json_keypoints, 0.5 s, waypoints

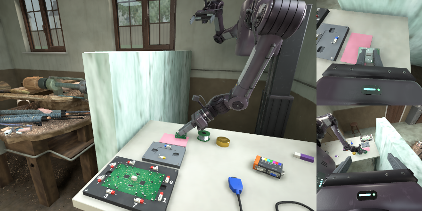R 352 -35 540, 15 86 -49, 99 -16 2, 110. L 353 429 22, 74 18 -65, 15 -98 -10, 21. Camera 230 1106 375, 31 -90 -32, -94 -33 0
{"right": {"points": [334.1, -138.3, 599.2, 288.1, -24.9, 538.6, 416.4, -45.9, 541.5]}, "left": {"points": [264.3, 406.7, 100.3, 356.0, 408.3, 20.2, 349.7, 448.9, 24.4]}}

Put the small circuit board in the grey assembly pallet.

{"right": {"points": [334.0, -138.3, 599.1, 288.1, -24.9, 538.6, 416.3, -45.9, 541.6]}, "left": {"points": [264.7, 407.7, 108.8, 354.6, 419.5, 29.5, 351.4, 439.4, 31.5]}}
